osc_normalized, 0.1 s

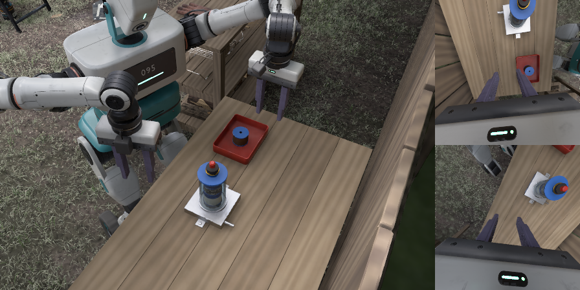R 430 -221 1048, 0 0 -100, 77 63 0, 52. L 485 168 1056, 0 0 -100, -93 -37 0, 50. Base. Camera 1009 -464 1819, -51 43 -74, 65 76 0

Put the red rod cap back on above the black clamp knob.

[0.000, 0.000, 0.000, 0.000, 0.000, 0.000, 0.18, 0.001, 0.056, 0.010, 0.000, 0.000, 0.000, 0.22, 0.000, 0.000, 0.000]
